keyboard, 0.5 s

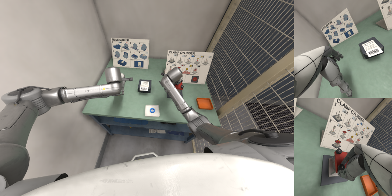R 228 619 569, 1 100 -1, 59 0 81, 8, tips 16 35 134, 16 70 135, 7 47 76, -11 43 68. L -173 547 493, 0 100 0, 16 0 -99, 104, tips 9 10 133, 25 -112 135, 6 -113 135, -11 -113 131. Base. Camera 756, 0 82 58, 100 0 0

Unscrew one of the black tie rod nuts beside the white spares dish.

R> f1 s1 q60 x8 thumb 0 1 0 middle 0 1 -6 ring 0 1 -5 L> d1
